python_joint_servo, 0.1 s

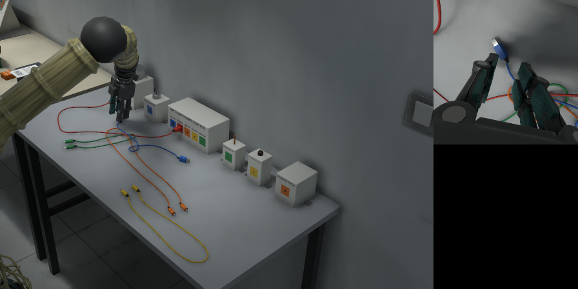R joints 127 17 46 100 -41 -49 46, 714 55 60, -6 25 -97, 9 -96 -25, 34. Torso joints 480. Base. Camera -80 -1534 1005, 53 67 -53, 79 -61 2
arm.servo_j([2.223, 0.297, 0.811, 1.754, -0.713, -0.858, 0.795])
arm.gripper.move(0.034)
torso.move(0.480)
base.move(0.000, 0.000, 0.000)

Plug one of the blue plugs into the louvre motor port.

arm.gripper.move(0.036)
